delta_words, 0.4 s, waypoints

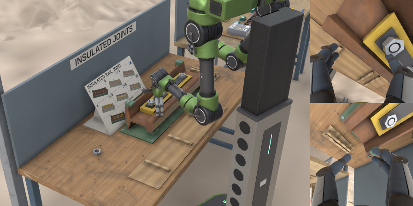R 251 1164 2419, -19 95 24, -87 -5 -48, 49, tips 0 -34 146, 12 33 147, -12 32 146. L 16 1280 1964, 0 100 0, -15 0 99, 113, tips 0 67 145, 12 -63 147, -12 -63 147. Base. Camera 1415, 0 54 84, 100 0 0

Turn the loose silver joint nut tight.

R left 2 near 1 tipaway 0 open 1t500500500i500500500m500500500 L left 42 down 1 near 17 tipaway 0 close 7t500492502i500500500m500500500 B500500500
